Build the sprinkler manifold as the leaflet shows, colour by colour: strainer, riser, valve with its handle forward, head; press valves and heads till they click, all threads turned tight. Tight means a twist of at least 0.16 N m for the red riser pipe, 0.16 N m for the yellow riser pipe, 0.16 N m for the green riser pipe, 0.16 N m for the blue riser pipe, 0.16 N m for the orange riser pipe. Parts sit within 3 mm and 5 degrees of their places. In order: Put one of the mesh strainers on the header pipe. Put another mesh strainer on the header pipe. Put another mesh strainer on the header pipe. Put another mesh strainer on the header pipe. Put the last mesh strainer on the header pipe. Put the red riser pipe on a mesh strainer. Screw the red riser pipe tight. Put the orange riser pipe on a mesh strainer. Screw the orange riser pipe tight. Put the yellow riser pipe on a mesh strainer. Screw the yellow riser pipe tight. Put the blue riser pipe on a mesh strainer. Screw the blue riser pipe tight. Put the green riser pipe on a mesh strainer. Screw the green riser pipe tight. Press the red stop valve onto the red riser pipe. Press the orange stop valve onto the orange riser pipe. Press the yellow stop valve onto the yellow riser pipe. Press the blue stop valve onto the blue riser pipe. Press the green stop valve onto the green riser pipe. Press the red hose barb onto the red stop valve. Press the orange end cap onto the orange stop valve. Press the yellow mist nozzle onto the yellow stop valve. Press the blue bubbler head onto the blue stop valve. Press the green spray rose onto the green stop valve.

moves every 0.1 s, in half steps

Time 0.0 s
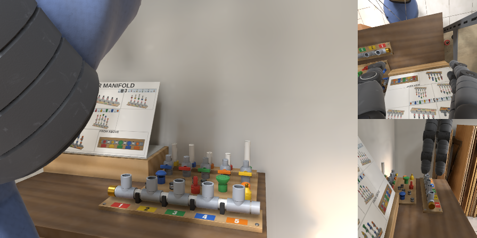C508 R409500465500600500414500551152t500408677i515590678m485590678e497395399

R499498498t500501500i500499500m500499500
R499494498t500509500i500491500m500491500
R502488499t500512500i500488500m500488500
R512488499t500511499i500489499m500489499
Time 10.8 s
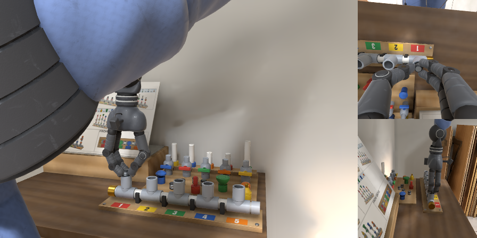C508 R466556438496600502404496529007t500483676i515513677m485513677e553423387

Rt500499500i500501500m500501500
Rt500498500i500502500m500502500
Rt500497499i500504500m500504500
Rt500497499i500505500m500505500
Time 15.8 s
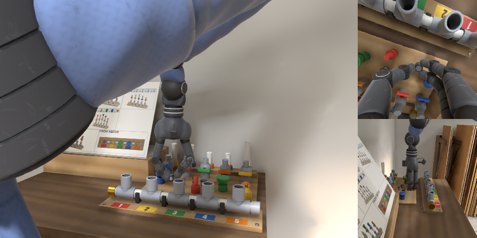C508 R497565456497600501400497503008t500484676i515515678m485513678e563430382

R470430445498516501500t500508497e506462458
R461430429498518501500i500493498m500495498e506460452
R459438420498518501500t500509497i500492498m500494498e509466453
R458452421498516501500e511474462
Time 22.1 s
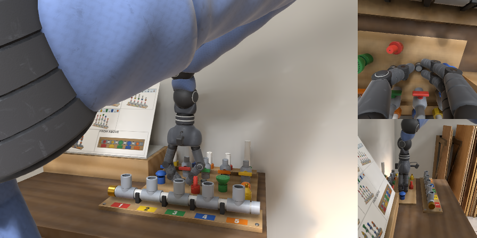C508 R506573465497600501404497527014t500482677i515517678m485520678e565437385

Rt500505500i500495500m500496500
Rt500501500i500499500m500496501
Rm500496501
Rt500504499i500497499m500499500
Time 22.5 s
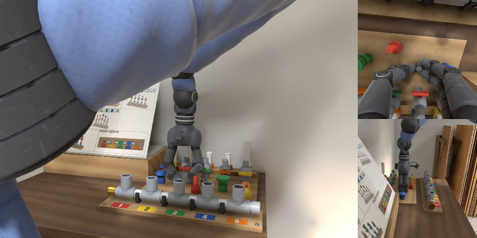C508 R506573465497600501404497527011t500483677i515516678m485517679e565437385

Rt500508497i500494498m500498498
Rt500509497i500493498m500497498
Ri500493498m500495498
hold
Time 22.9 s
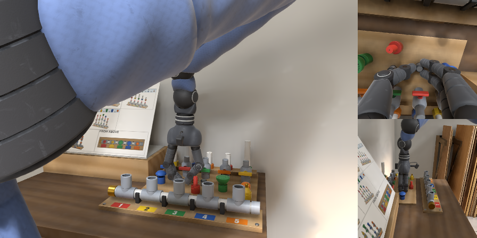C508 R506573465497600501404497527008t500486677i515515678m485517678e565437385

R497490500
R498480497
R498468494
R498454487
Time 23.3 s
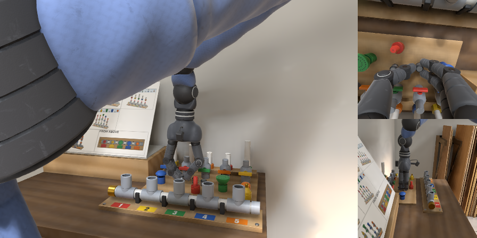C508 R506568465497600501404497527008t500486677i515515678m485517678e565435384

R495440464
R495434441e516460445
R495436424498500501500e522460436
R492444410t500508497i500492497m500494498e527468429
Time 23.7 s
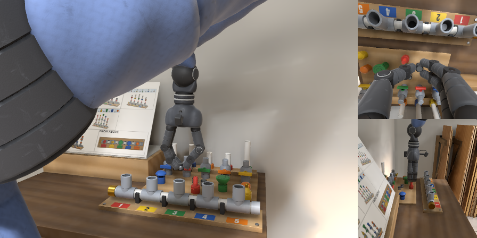C508 R505555451497600502404496527008t500486677i515515678m485517678e568426372

R493452405t500509496m500493497e527474427
R493458405i500491497e528480428
R493472412e527490437
R494492426e524500452
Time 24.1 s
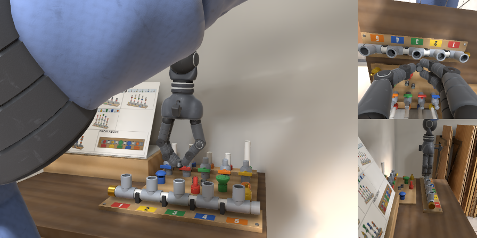C508 R503548431497600502404496527007t500486676i515515678m485516677e574421356

R495510456e516510478
R496518485e510514500
R497518500t500508497i500492497m500495498e506514508
R497510500t500506498i500494498m500496499
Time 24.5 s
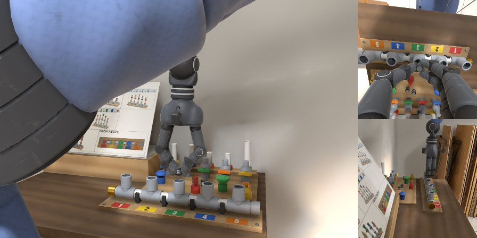C508 R503552427496600501404496527007t500486676i515515678m485517677e575422354

hold
hold
R497498500m500495498
hold
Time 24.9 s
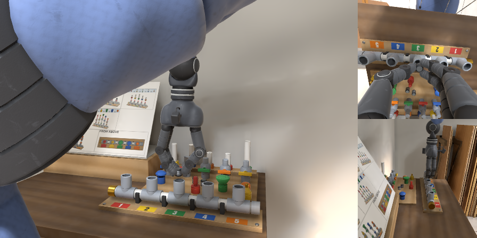C508 R503552427496600501404496527008t500485677i515515678m485517678e576423354

hold
hold
R499506498
R500514497
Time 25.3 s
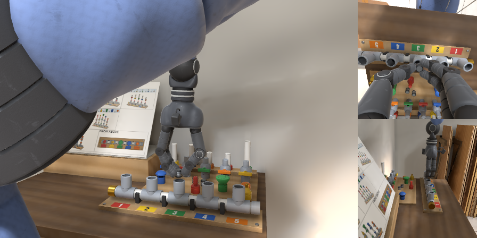C508 R503553427496600501404496527008t500485677i515515678m485517677e576423354

R500514500
R498510501
R497508500
R496508498
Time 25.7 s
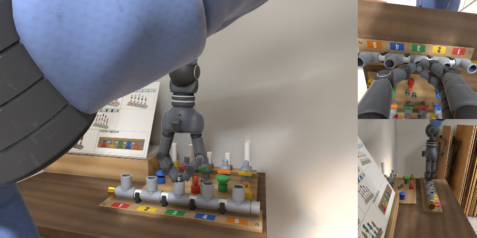C508 R504556427496600501404496527008t500485677i515515678m485516677e576425356

hold
hold
Rt500506498m500496499
Rt500502499i500498499m500499499
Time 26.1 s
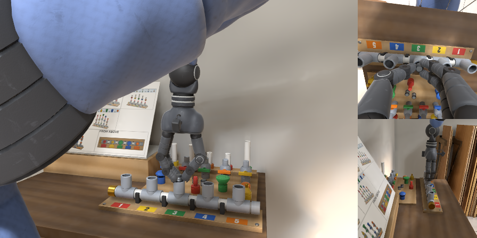C508 R503556427496600501404496527008t500485677i515514678m485517677e577426356

Rt500499500i500501500m500501500
R499500498500500500500t500498500i500502500m500502500
Rt500497499i500504500m500504500
R497500500t500496499i500505500m500505500
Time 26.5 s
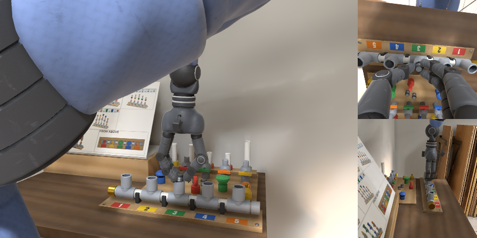C508 R504556427496600501404496527013t500482677i515516677m485519677e577426355

Rt500487500i500514501m500512501
Ri500518501
Ri500517501m500506500
Ri500505500m500502500
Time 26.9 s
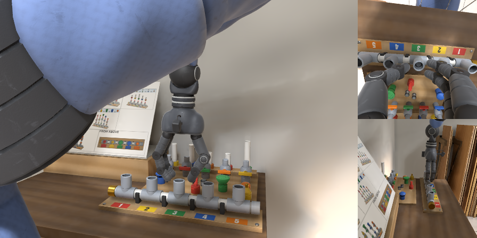C508 R504557427496600501404496527039t500470677i515533678m485529678e577426356

R497494500500496500500i500498500
R500482503500482500500
R503470510500466500500e493482490
R507474522500444500500e487480500
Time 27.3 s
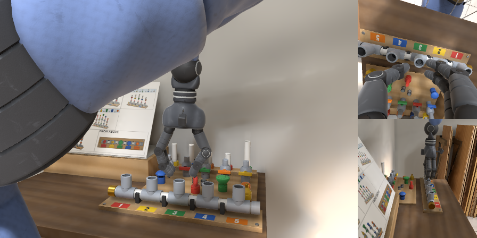C508 R504553429496600500400496508038t500469677i515530678m485529678e576424355

R511484532499424498500e484482512
R513492538499416498500e483488521
R514498535500414500500e483490521
R511500532502412499500e483488521
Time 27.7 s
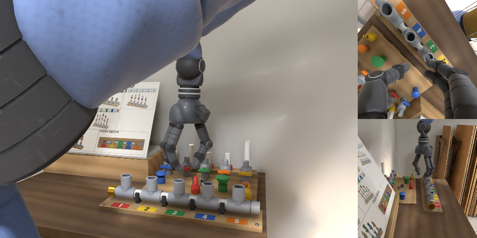C508 R508552437496600497416495446038t500469677i515530678m485529678e571420359

R510500530502412499500e480488523
R510500530502412499500e479488521
R511502527502412499500e476486521
R511502527502414499500e476486521
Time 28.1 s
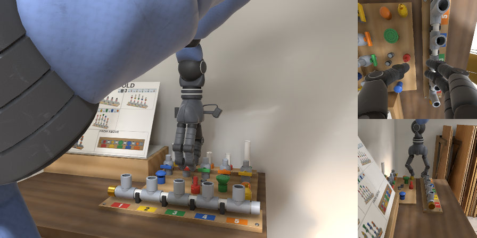C508 R511553443499600496469496405038t500469677i515530678m485529678e566416364

R509502528502412499500e476488521
R511504527500410500500e476488521
R511504527500408500500e475486519
R509502528502408499500e475486519
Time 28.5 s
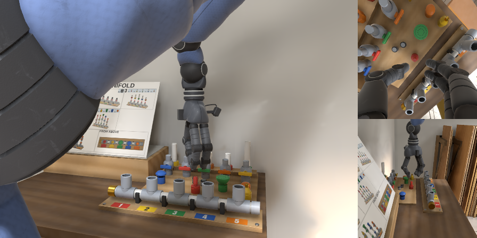C508 R514554450502600496537495407038t500469677i515530678m485529678e560412369

R511504527502410499500e475486519
R512504529500410500500e476488518
R512506529500408500500e476490518
R511508532502408499500e476492518
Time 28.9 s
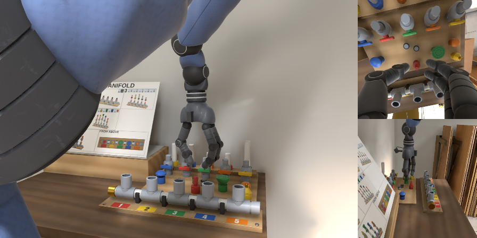C508 R518556456504600498588496454038t500469677i515530678m485529678e553409373

R511510532502408499500e477494520
R513518530500408500500e479498521
R513524530500410500500e479502526
R509528521502436499500e496514521
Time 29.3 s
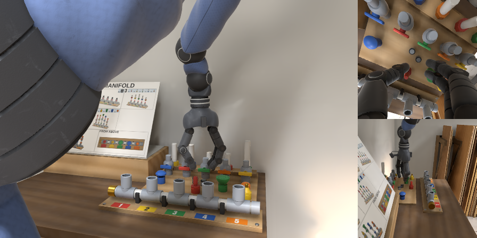C508 R521561463504600500598496519038t500469677i515530678m485529678e547407378

R502526509503470500500e515526513
R497518500501490502500e526532508
R498510497e524530505
Re515520503
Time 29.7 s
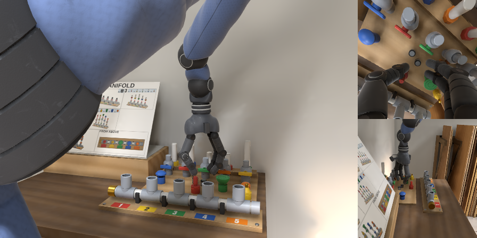C508 R521565464503600501596496527038t500469677i515530678m485529678e551412379

R497500500
hold
hold
hold
R497510500t500506499i500495500m500495500e519528508
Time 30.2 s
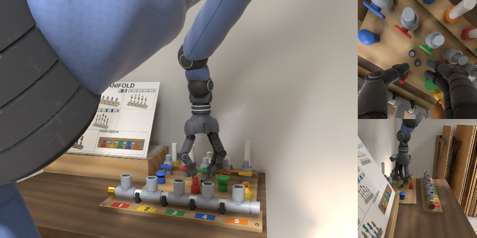C508 R521565464503600501596496527038t500469677i515530678m485529678e552413379

R496524501e536552511
R497528500t500506500i500495500m500495500e540560510
R497526500t500505500i500495500m500495500e537558509
R497520500t500504500i500495500m500495500e529548508
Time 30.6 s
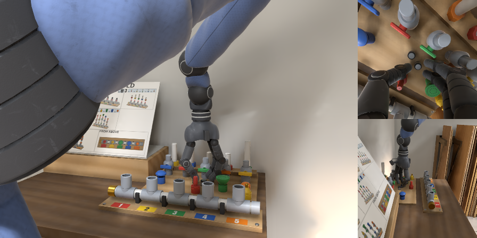C508 R521571464503600501596497527025t500476677i515524678m485524678e560424381

R497512500t500505500i500495500m500495500e522538506
R497504500t500505500i500495500m500495500e520530503
Rt500505500i500495500m500495500e516526501
Rt500505500i500495500m500495500
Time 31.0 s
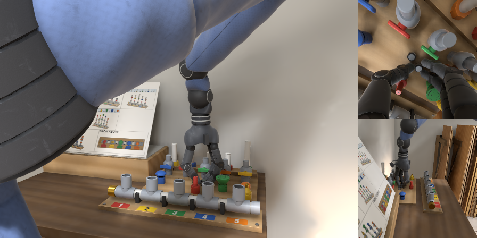C508 R521573464503600501596496527013t500482676i515518678m485518678e564430381

Rt500505500i500495500m500495500
R497496500t500499500i500495500m500500499
Rt500503499i500499499m500497499
Rt500507497i500497498m500494498
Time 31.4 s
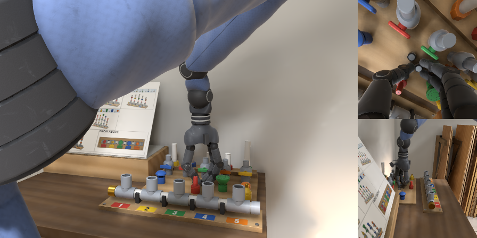C508 R521573464503600501596496527010t500482677i515515678m485517678e564430381

Rt500509497i500497498m500494498
R497496500
R497490500i500496499m500494498
R499480498500504500500
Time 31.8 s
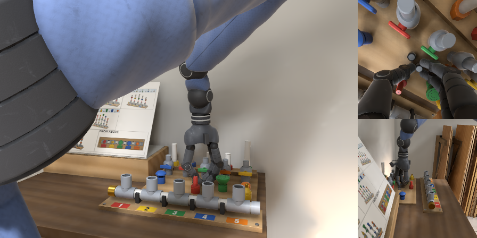C508 R521573464503600501596496527008t500485677i515515678m485516678e564430381

R498468494500526500500
R497456490500552500500e515504486
R497452480500574500500t500507497i500495498m500493498e525516481
R498456471500586500500t500508496i500493497m500492497
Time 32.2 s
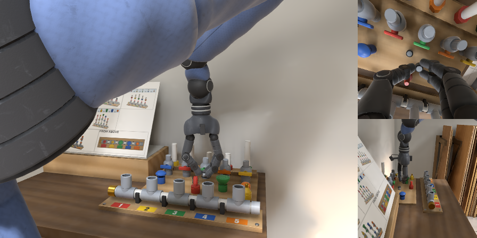C508 R521564462504600500600496491008t500485677i515515678m485516678e567430376

R499462466499592498500t500509496m500491497
R499466466499594498500
R499470466500594500500i500494498e521508474
R498474464500594500500e521506471
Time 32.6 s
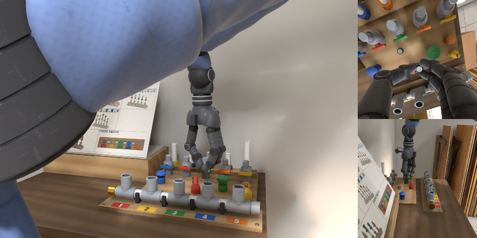C508 R521557454503600498569496428007t500485676i515514677m485516678e572431370

R498476464498594501500e524512472
R498478464498594501500e524514472
R501478464500594500500e526514468
R499480463499592498500e527514467
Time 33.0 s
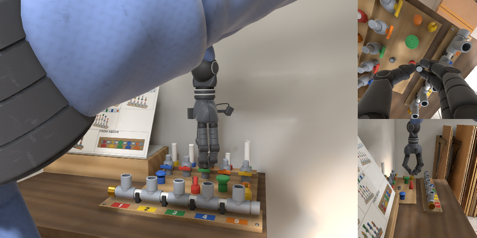C508 R522552446501600497503497400007t500485676i515514677m485516678e578433362

R499480463498592501500e526518468
R498480464498592501500e526516465
R498482461498590501500e524514462
R498482461498588501500e523514460
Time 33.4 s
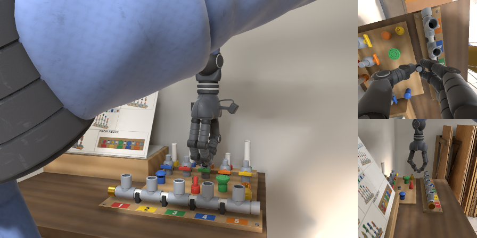C508 R522549438498600497438496422007t500485676i515514677m485516678e583435354

R500482460500590500500e523512457
R499484456500590500500
R499488453498588501500e523514455
R498502454498586501500e517506457
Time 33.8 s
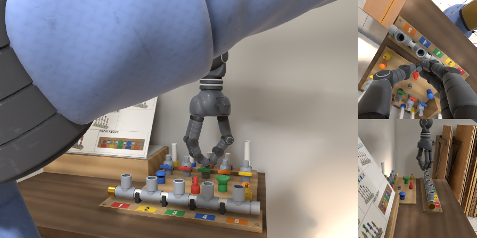C508 R522546428496600499402496479007t500485676i515514677m485516678e588437343

R497514457498584501500e517510459
R498522471498558501500e512514476
R499524488498526501500e504506492
R496518498e498496501
